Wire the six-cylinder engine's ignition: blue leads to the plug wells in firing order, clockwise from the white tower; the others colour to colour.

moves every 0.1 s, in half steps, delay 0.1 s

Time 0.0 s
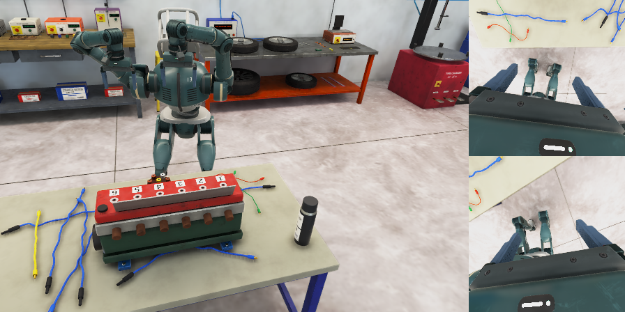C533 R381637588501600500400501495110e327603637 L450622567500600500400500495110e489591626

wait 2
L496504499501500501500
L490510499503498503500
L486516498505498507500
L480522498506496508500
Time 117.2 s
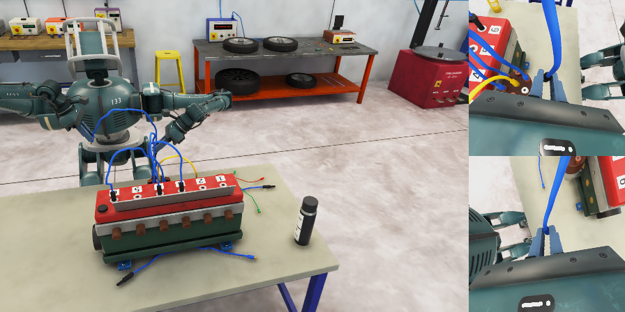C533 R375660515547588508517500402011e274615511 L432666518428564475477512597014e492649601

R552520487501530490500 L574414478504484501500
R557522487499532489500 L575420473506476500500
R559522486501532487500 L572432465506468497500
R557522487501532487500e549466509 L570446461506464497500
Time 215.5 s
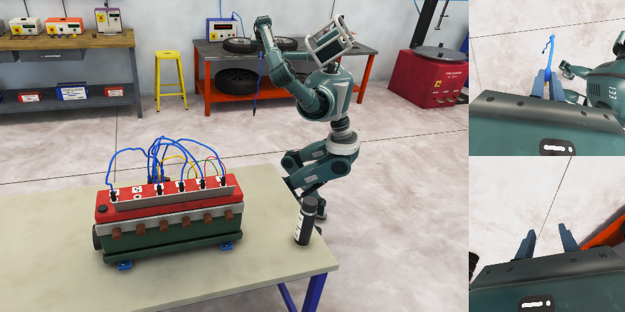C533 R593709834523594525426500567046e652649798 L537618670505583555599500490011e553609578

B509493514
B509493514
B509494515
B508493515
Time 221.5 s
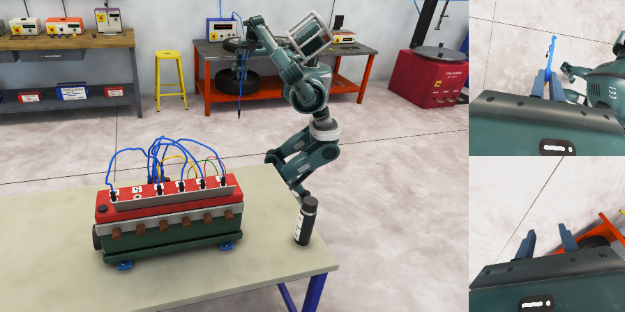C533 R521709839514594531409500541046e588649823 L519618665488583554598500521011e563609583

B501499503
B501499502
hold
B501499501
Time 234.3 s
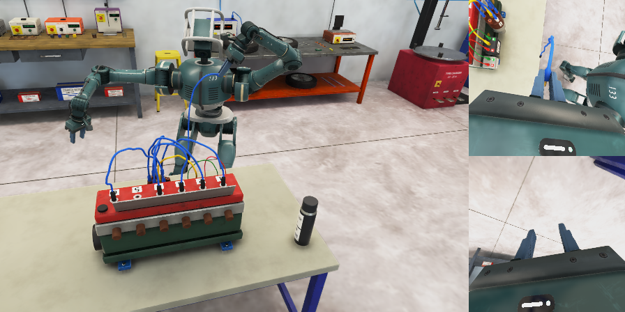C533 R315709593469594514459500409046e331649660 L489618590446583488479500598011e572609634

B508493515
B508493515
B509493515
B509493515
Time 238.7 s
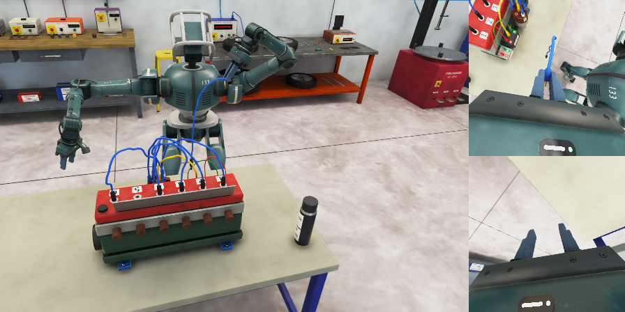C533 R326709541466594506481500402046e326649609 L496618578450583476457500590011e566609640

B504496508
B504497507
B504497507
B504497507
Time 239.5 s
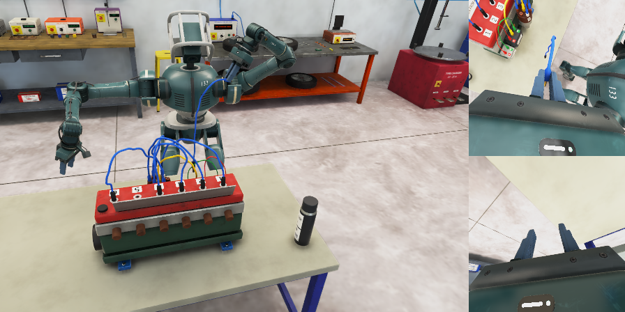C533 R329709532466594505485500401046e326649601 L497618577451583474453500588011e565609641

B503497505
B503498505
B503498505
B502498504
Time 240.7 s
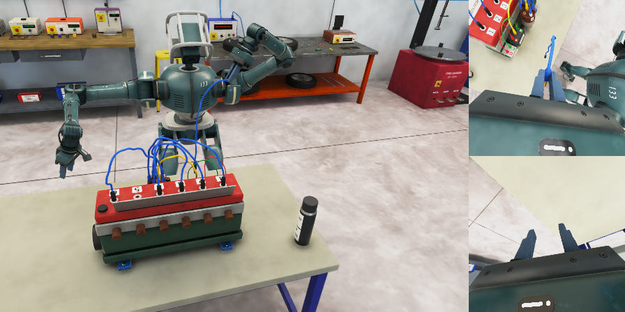C533 R331709526466594504488500401046e327649595 L498618575452583473451500587011e564609642

B507495511
B512491521
B514489524
B509493515
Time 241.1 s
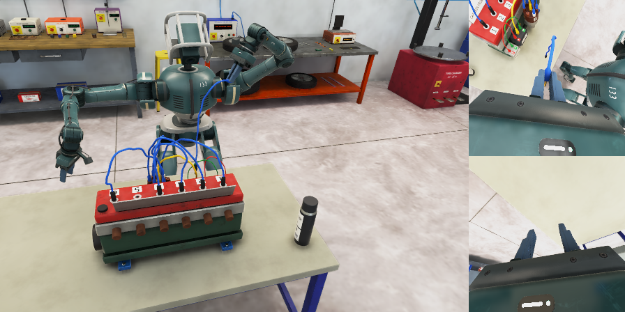C533 R336709516466594502493500400046e328649584 L500618573453583470447500585011e563609643

hold
hold
hold
hold
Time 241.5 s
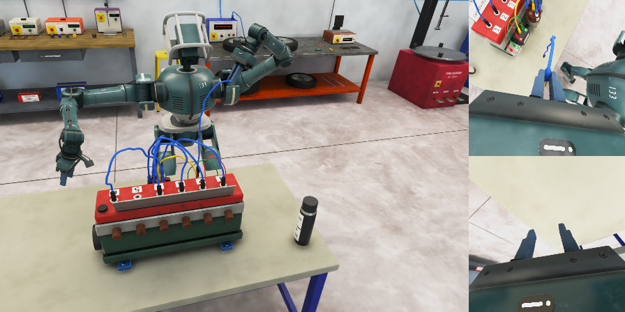C533 R337709514466594502494500400046e328649583 L501618573454583470446500584011e562609643

hold
hold
hold
hold
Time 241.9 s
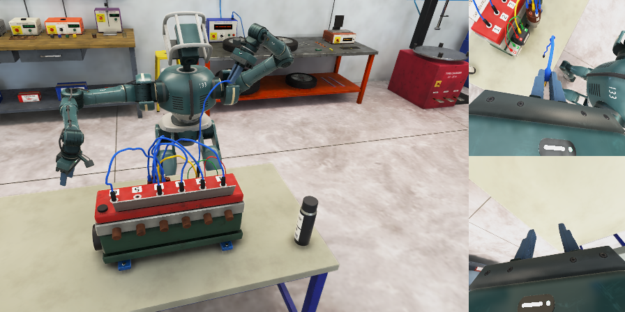C533 R337709514466594502494500400046e328649583 L501618573454583470446500584011e562609643

hold
hold
hold
hold
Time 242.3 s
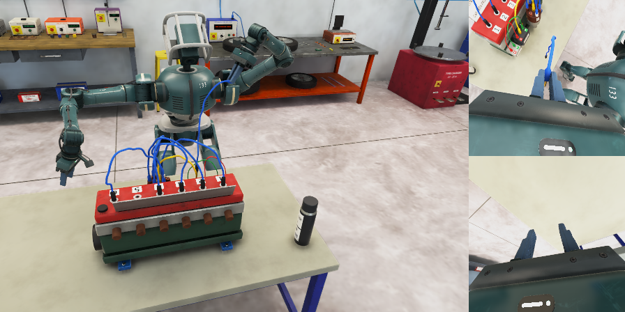C533 R337709514466594502494500400046e328649583 L501618573454583470446500584011e562609643

hold
hold
hold
hold
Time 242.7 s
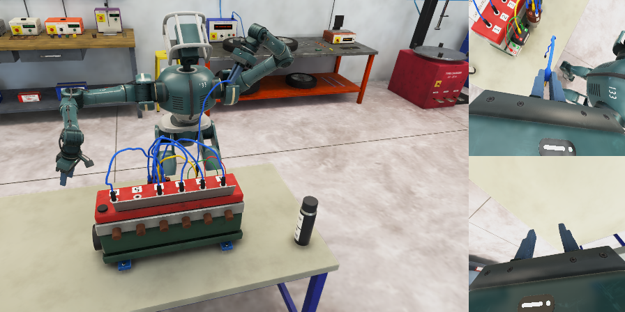C533 R337709514466594502494500400046e328649583 L501618573454583470446500584011e562609643

hold
L481500491500502500500
L461502481500504500500
L436504469500506500500
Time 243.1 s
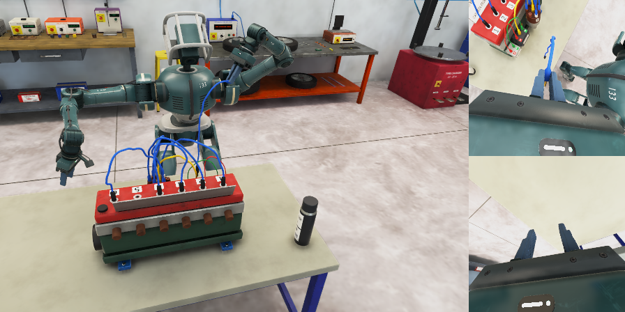C533 R337709514466594502494500400046e328649583 L497618571454584471447500585011e561608641

L420504463500508500500e458472451
L407504457500510500500e445468442
L398506451500512500500e437470435
L395508449500512500500e434484424
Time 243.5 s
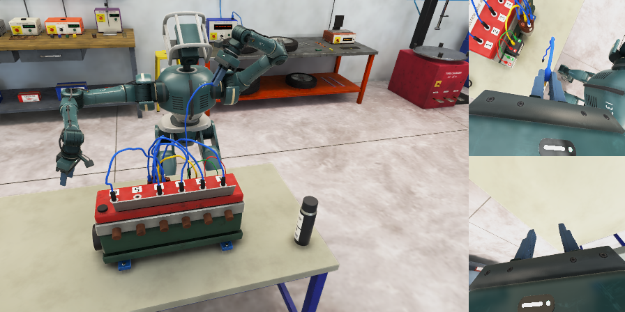C533 R337709514466594502494500400046e328649583 L479619563452584475453500588011e550602629

L397512450500510500500e432496420
L397514450500510500500e428500424
L398516451500508500500e420496433
L397518453500508500500e412498439
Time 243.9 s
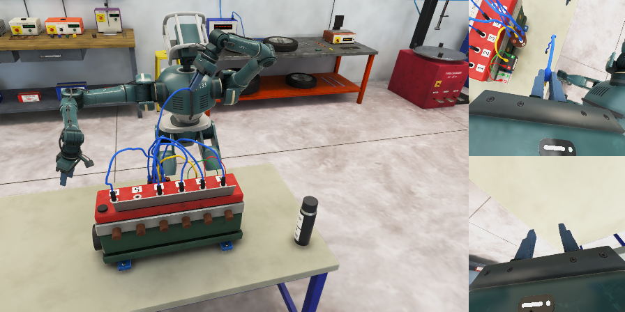C533 R337709514466594502494500400046e328649583 L457622553452585479460500592011e534601613

L400522453501508499500e408506444
L408524455500510497500e411516444
L423528460501510496500e421526447
L452532470501508493500e443528459
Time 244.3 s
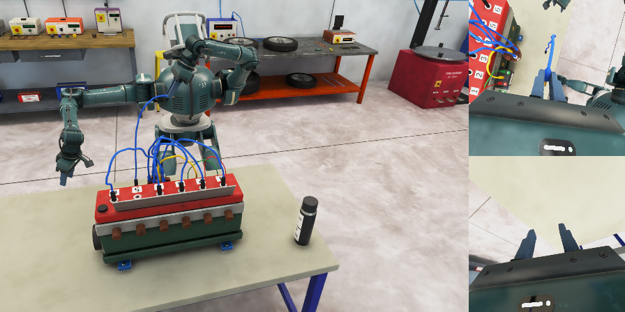C533 R337709514466594502494500400046e328649583 L438627544452586483466500594011e515604602

L482538478502506491500e467522473
L518538492502506491500e502514489
L548542503504506487500e531508498
L579542514504504487500e559504510
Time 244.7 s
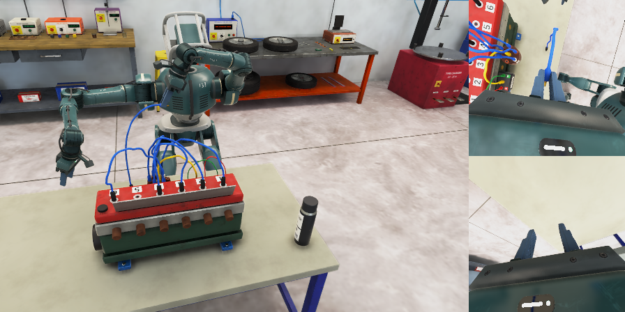C533 R337709514466594502494500400046e328649583 L439635541458590487470500596011e514608599

L596542522505502486500e575504519
L606544526505502486500e581506524
L606544528505502486500e579508528
L608546530505502486500e577512531
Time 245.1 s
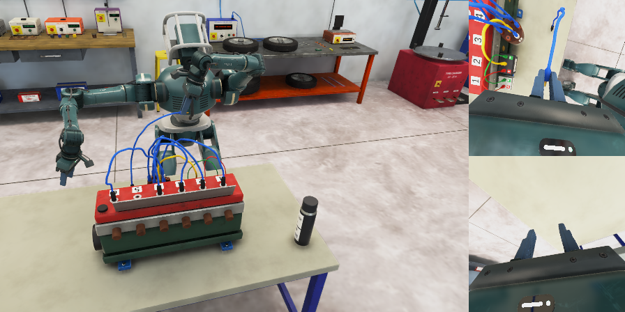C533 R337709514466594502494500400046e328649583 L460645546467594490472500596011e530609603

L606548528504502487500e574516534
L603550529505500488500e571520535
L602552527505500488500e567522536
L600554526504500487500e563524538
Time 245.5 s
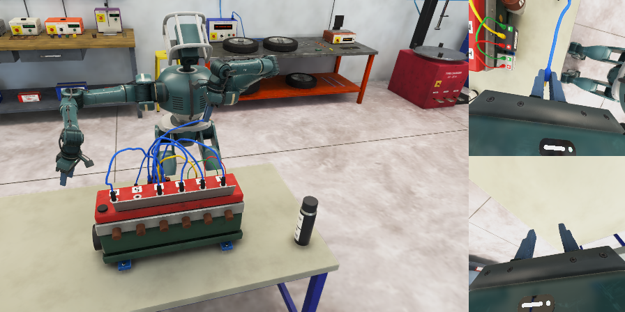C533 R337709514466594502494500400046e328649583 L482655552475597493473500596011e545613610

L600556526502502489500e562526539
L599556527504500490500e557528541
L599558525504500490500e555532541
L596562525502500491500e550536543
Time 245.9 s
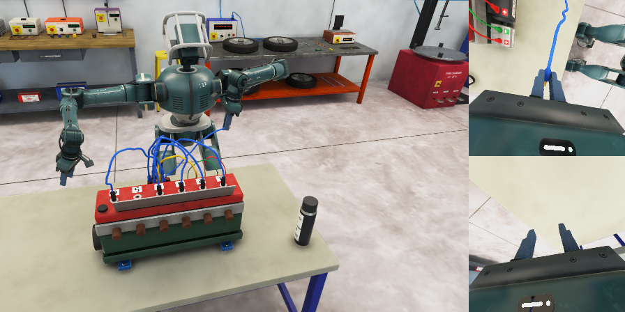C533 R337709514466594502494500400046e328649583 L503667557483598495473500596011e558619619

L593564525501500493500e549538544
L591568525503500494500e546542544
L588572522e542542543
L583578521e538544545
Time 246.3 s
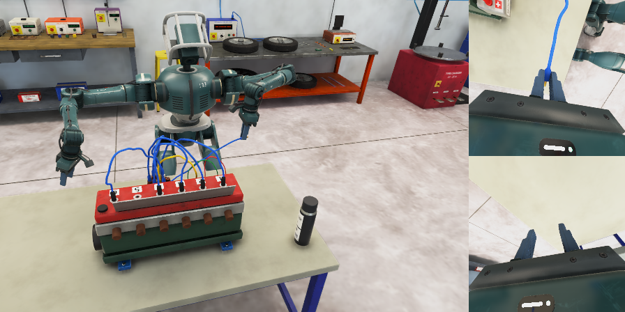C533 R337709514466594502494500400046e328649583 L522682562487599497473500596011e568627628

L579580520
L572586519499500501500
L565590518497500506500
L556596515496500510500
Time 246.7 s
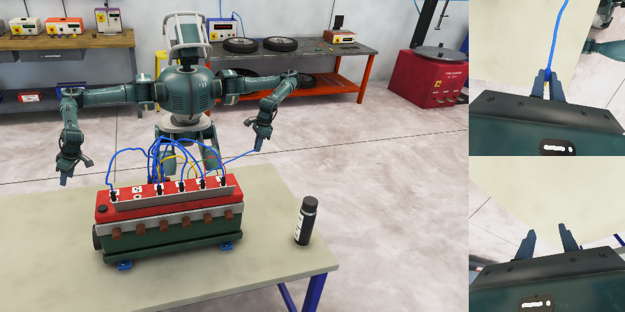C533 R337709514466594502494500400046e328649583 L537699566485599496473500596011e575638637

L550598513496500513500e517544532
L544600510496500513500e511538521
L539598511496500510500
L530592508498500509500
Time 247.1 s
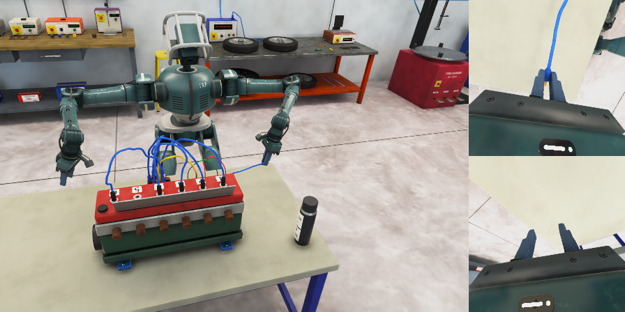C533 R337709514466594502494500400046e328649583 L546720569476597494474500596011e578647642

L522580506497498506500
L511564502
L504552501499500501500
L500536500
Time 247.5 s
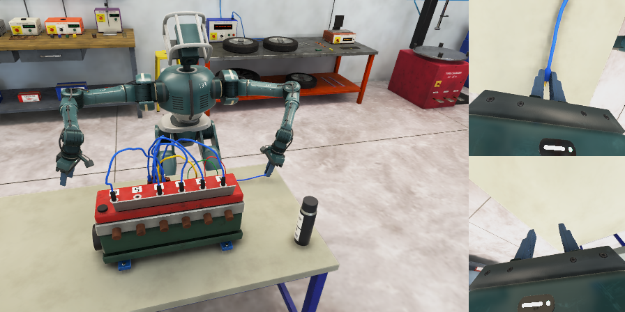C533 R337709514466594502494500400046e328649583 L550735569474596493473500596011e578652641

L499522499500500500517
L499510499
hold
hold
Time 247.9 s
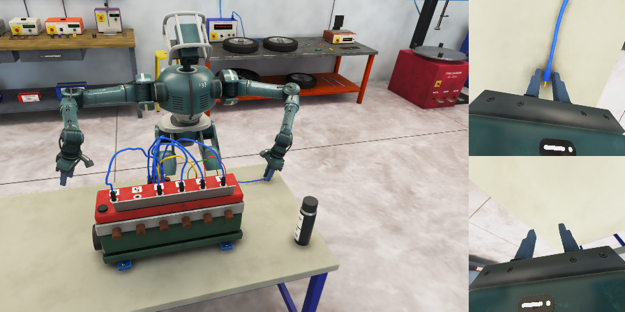C533 R337709514466594502494500400046e328649583 L549738569474596493473500596028e578654640

hold
hold
R522504506500498503500 L500498500503498494518e498488496
R547508513500496506500 L501496499505498486500
R573514520500494508500 L501494499506496478500
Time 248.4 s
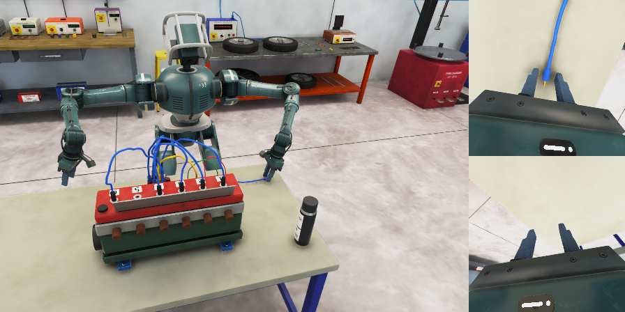C533 R341710516464593502495500400046e329649582 L549737569478597494472500596042e577652639

R591516525499492510500 L503494500508494473500e495498479
R599518527502492510500 L501490499508494470500
R602518527500492508500 L501490499510494471500
R602518527500492508500 L503488497511494470500
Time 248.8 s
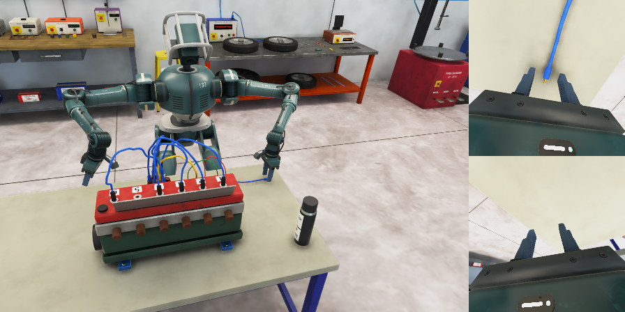C533 R361713520457590500501500400046e335648575 L550736569498600499468500595046e576650634

R602516530500492508500e551490452 L503488497511492470500
R603516529502494507500e564486447 L501488496511492470500
R602516527499492507500 L500488497511494470500
R602516527499492507500 L498484496511494470500
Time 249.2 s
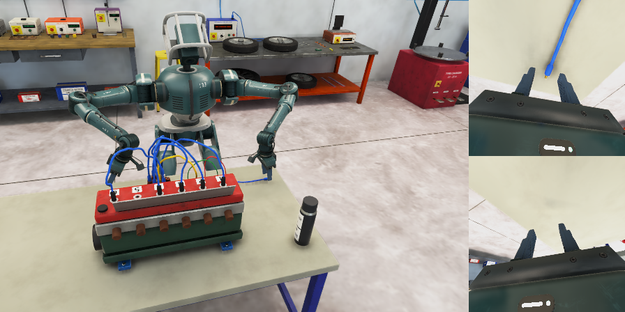C533 R382716526452588497506500400046e347646564 L550733569520598508464500593046e571647624

R602516527500492508500 L498484496513494471500e475498453
R600516526499492510500 L500484497513492471500e475502456
R600514526498490511500 L499484499513494471500e471496455
R600510526499490513500 L497480500513494471500
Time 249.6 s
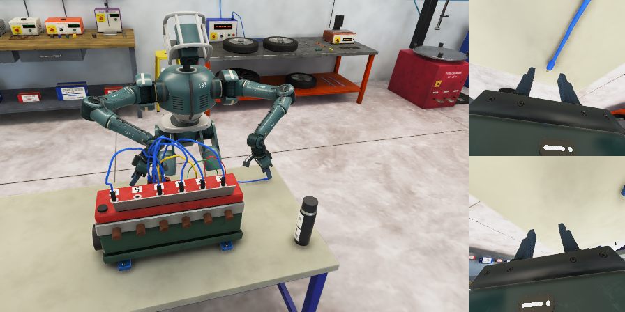C533 R404720531446584493512499401046e366647554 L550730568539591517459500591046e566646614

R602508527499490516500e617504471 L500478503514494472500
R602506527497490519500e632488482 L502474507514494472500
R598502526495490520500e636490493 L503474508514494472500
R590506522495492517500e626500503 L503480508513496474500
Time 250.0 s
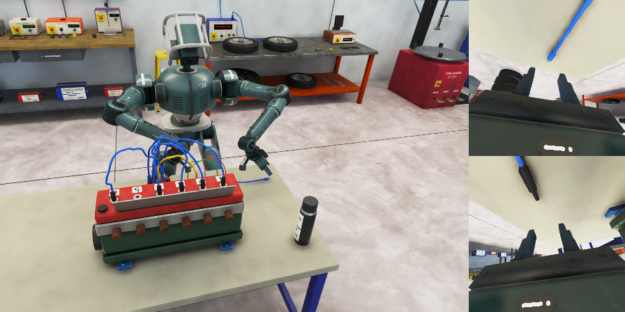C533 R425721536436576487519500402046e392647549 L550724569555579527456500590046e559644606

R576514520497494516500e611504511 L503492508512496478500
R547526513498496509500e571508510 L502512507506498487500
R520530505e536516505 L500526503503498494500
R503524500500498500500 L499522501501500499500
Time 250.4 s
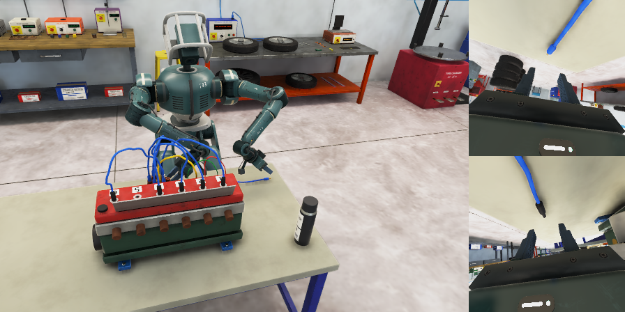C533 R436725539431571484522500403046e409649551 L550726570563571532454500589046e555646602

R501510499 L500510500
R500502500500500500500
L500502500
hold
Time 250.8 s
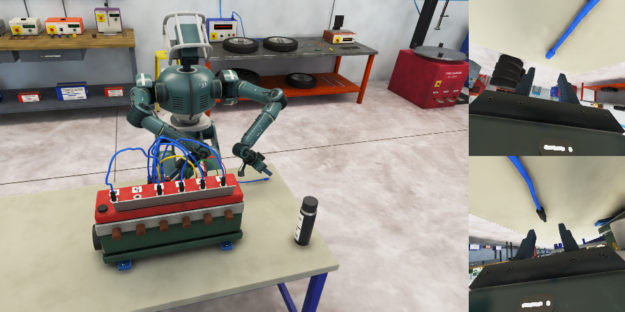C533 R436727539431571484523500403046e409650551 L550727570563571532454500589046e555647602

hold
R493512502500500500482 L500510500500498500483
R489524503 L500522500
R490534505500502500500 L499534499
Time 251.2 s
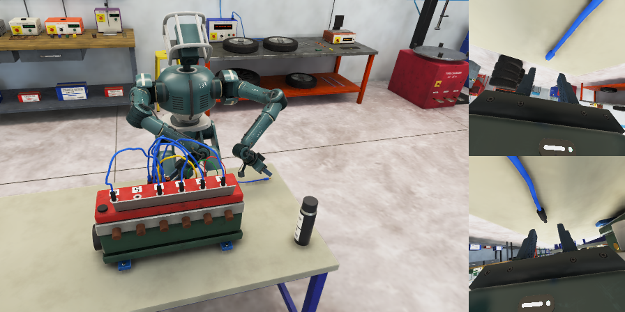C533 R435729539431571484523500403033e409651551 L550729570563571533453500588034e554649601

R494536503 L499536499
R497532503 L500532500
R499526501 L500524500
R500518500 L500518500
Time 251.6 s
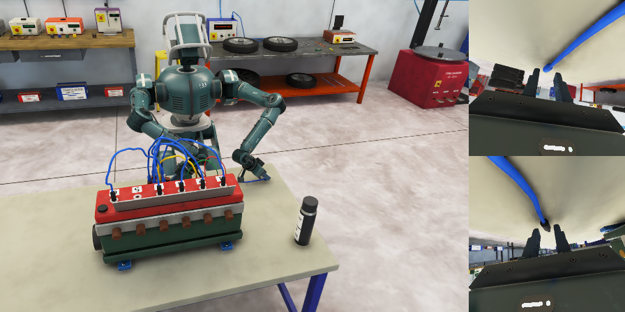C533 R434735540431571485522500402028e409655551 L550736570563570533453500588029e553653600

R500512500 L500512500
R500506500
hold
hold
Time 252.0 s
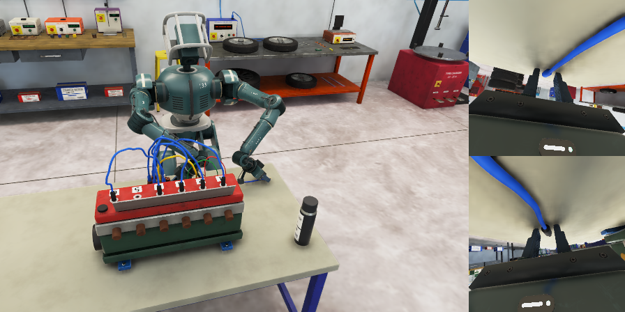C533 R434737540431571484522500402028e410656551 L550737570563571533453500589029e553654599

R500500500500500500472 L499500499500500500471
hold
L500500500
hold
hold
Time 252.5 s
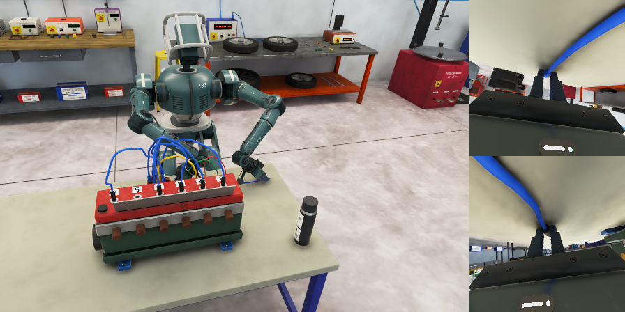C533 R434737540431571484522500402014e410656551 L550737570563571533453500589012e553654599

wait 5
L501500501
hold
hold
hold
R503476500502500491500 L494476497495500509500
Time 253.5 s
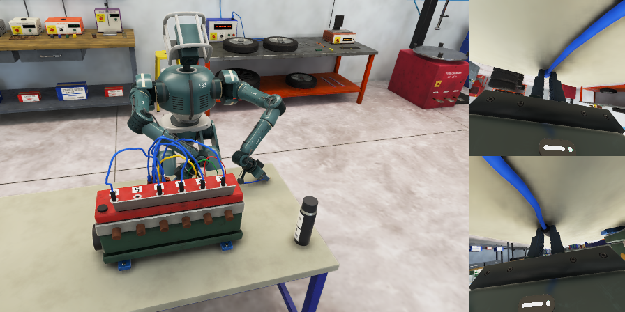C533 R434737540431571484522500402013e410656551 L550737570563571533454500589011e553654600

R501450501505502480500 L483450495490498518500
R482424500506508473500e419434491 L459430492486494525500e524450530
R459416498507514468500e389428497 L436426491485490529500
R440414495505518467500 L420424487483488531500
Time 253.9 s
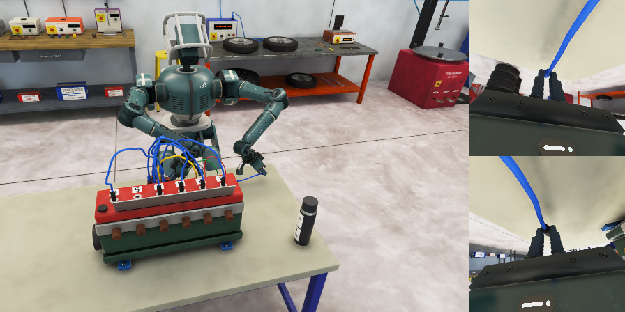C533 R430724540444582490517500401013e394645550 L543725569549582528450500587011e558645605

R430418494505520467500 L412428488482486529500
R426422493506522470500 L410432486482486529500
R424422488503522470500 L409436485480486528500
R424422483501522469500 L408438482480486528500e492472500
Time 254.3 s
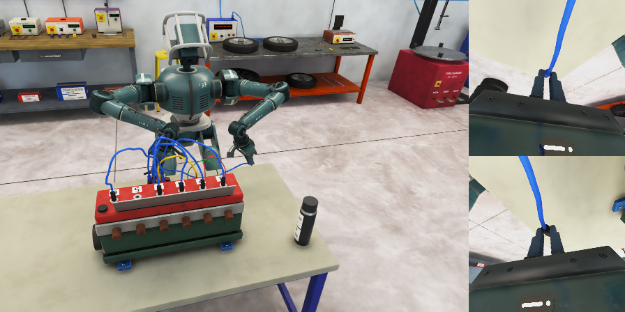C533 R415707538464593499502500400013e365637556 L524711566528594520442501581011e559639607

R424424477501522469500 L405440477482484526500
R426426471500524470500 L405444471479484527500
R427426464497524470500 L405448465477484525500
R428426457496524469500e428506559 L406450461477486525500
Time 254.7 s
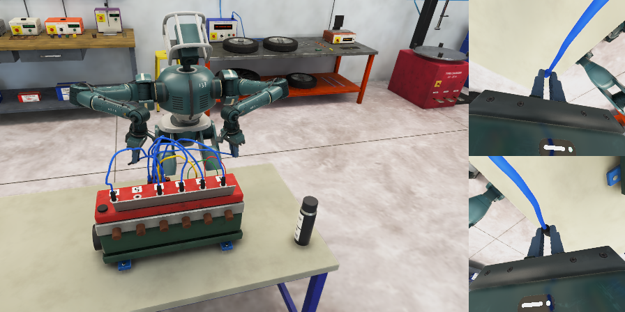C533 R400691533486599502485500401013e343637569 L504699560509599507433501574011e555635606

R428428451494524471500e441508554 L404452457477486525500
R432430447493524469500e457510542 L404456451476486524500
R436432442491524471500e469506534 L404458448474484523500
R441436436489524471500 L407458445474484523500e462482476
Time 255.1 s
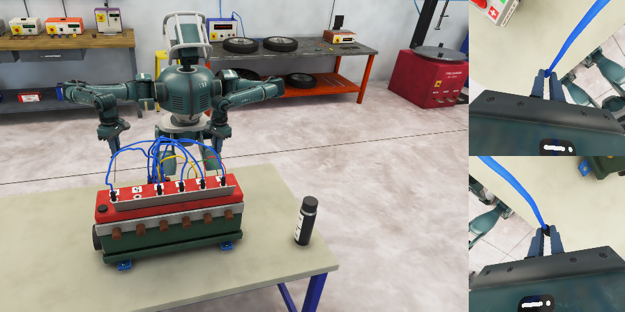C533 R385676522508600498469500405013e333639579 L484689551492599491425500566011e549632601

R455440433489522471500 L411460444473484524500
R476446428487522470500 L418464442471484523500
R497454422486520468500 L425468440471484520500
R524464417483520468500 L432472438471482520500
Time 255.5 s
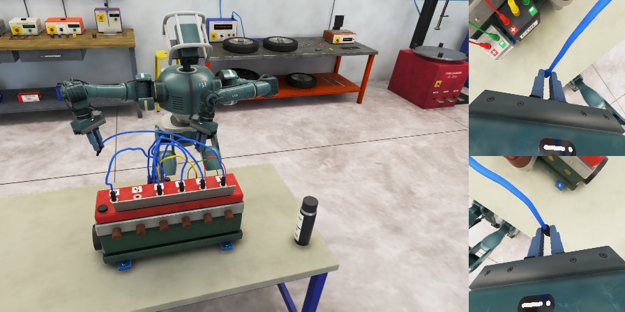C533 R379665508528595486454501411013e333638579 L467681539479593470418500557011e541630596

R546474413481518467500 L439476439470482519500e468492485
R572486414481514470500 L452482443471484517500e473490489
R588494418482512473500 L463486445474486514500
R596502420483510474500 L470490446478486512500
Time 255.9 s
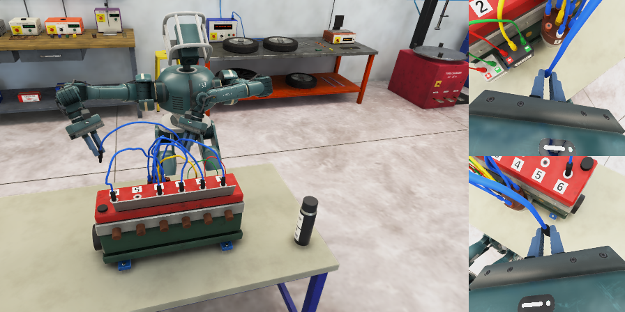C533 R391661490545584470445500417013e340638572 L456677527473582450412500547011e535629593

R598506421485510475500 L472496445479486511500
R598512424486508479500e556502456 L469500439479488508500
R598514427488506484500e564502456 L468506434483490507500
R589520434491504489500e570506455 L469514429489494503500
